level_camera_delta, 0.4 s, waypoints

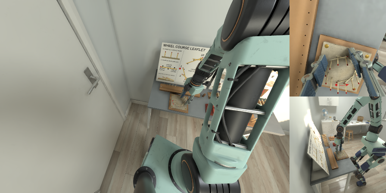R 294 605 369, 0 100 0, 29 -1 -96, 53. Camera 649, 0 84 54, 100 0 0

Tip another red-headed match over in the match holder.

R500457500
